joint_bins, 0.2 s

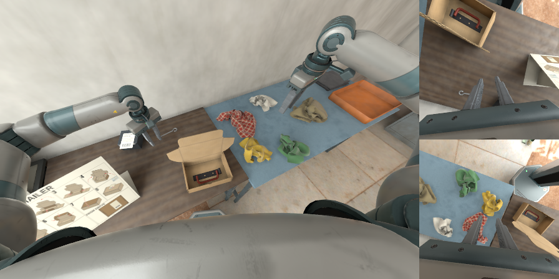R joints 75 64 -64 118 88 -102 21, 522 -367 398, 5 1 -100, -52 85 -2, 40. L joints 65 46 -78 115 -107 92 -66, 524 223 229, -2 0 -100, -72 69 1, 34. Torso joints 901. Base. Head -6 57. Camera 126 -7 813, 54 -5 -84, -10 -100 0

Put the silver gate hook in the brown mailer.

128 128 128 128 128 128 128 80 122 116 131 93 121 121 154 74 128 128 128 128 128 128
